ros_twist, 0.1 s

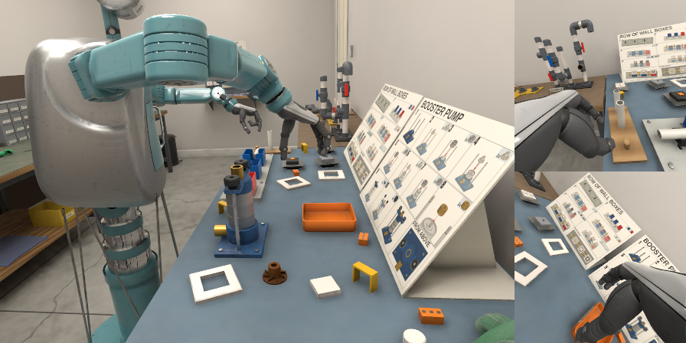R 517 -262 153, 0 0 -100, 100 0 0, 85, tips 15 -3 124, 21 97 125, 4 96 125. L 521 382 95, 10 -53 -84, -100 -6 -8, 18, tips 15 -24 124, 15 -70 126, 6 -43 74. Base. Camera 241 -1037 382, 19 93 -31, 97 -22 -7

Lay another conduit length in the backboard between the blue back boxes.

right_twist: {linear: {x: 0.000, y: 0.000, z: 0.000}, angular: {x: 0.00, y: 0.00, z: 0.00}}
right_gripper: {position: 0.085}
right_thumb: {thumb_x: 0.000, thumb_y: 0.000, thumb_z: 0.000}
right_index: {index_x: 0.000, index_y: 0.000, index_z: 0.000}
right_middle: {middle_x: 0.000, middle_y: 0.000, middle_z: 0.000}
left_twist: {linear: {x: 0.098, y: -0.008, z: -0.041}, angular: {x: -0.65, y: 0.07, z: 0.18}}
left_gripper: {position: 0.018}
left_thumb: {thumb_x: 0.000, thumb_y: 0.000, thumb_z: 0.000}
left_index: {index_x: 0.000, index_y: 0.000, index_z: 0.000}
left_middle: {middle_x: 0.000, middle_y: 0.000, middle_z: 0.000}
cmd_vel: {linear: {x: 0.000, y: 0.000}, angular: {z: 0.00}}
